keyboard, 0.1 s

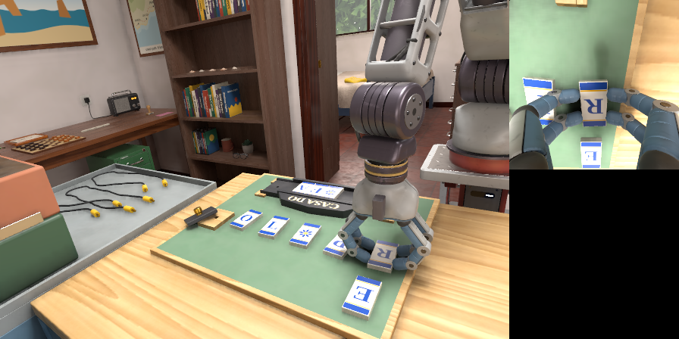R 173 358 447, 0 100 0, 85 0 -52, 34, tips 18 -26 131, 18 24 131, -18 24 131, -18 -24 131. Base. Camera 369, -4 36 93, 99 12 0

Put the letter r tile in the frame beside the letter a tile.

> x18 thumb 0 4 -2 index 0 -6 -3 middle 0 -6 -2 ring 0 6 -3
